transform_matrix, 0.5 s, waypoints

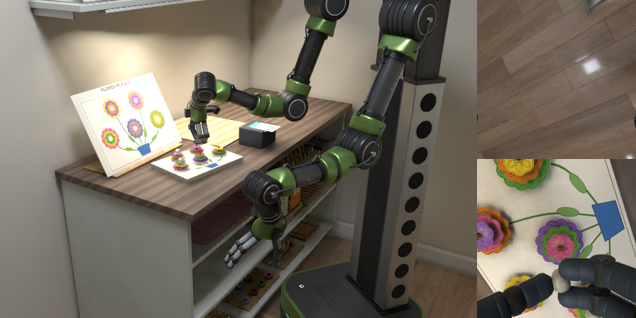R 542 -267 891, 0 0 -100, -13 99 0, 2, tips 0 -11 130, 12 10 131, -12 8 131. L 566 326 765, 32 -11 -94, -95 -7 -31, 126, tips 0 75 145, 12 -74 147, -12 -74 147. Base. Camera 1011 1373 1538, -33 -86 -39, -94 35 1
right matrix: -0.992 -0.129 0.000 0.542 -0.129 0.992 -0.002 -0.267 0.000 -0.002 -1.000 0.891; gripper: 0.002; thumb: 0.000 -0.011 0.130; index: 0.012 0.010 0.131; middle: -0.012 0.008 0.131
left matrix: 0.035 -0.947 0.320 0.566 -0.991 -0.074 -0.111 0.326 0.128 -0.314 -0.941 0.765; gripper: 0.126; thumb: 0.000 0.075 0.145; index: 0.012 -0.074 0.147; middle: -0.012 -0.074 0.147
base: 0.000 0.000 0.000

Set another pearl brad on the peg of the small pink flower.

right matrix: -0.992 -0.129 -0.003 0.535 -0.129 0.992 0.010 -0.267 0.002 0.011 -1.000 0.861; gripper: 0.000; thumb: 0.000 -0.007 0.128; index: 0.012 0.006 0.128; middle: -0.012 0.006 0.130
left matrix: 0.035 -0.947 0.320 0.566 -0.991 -0.073 -0.110 0.326 0.128 -0.314 -0.941 0.765
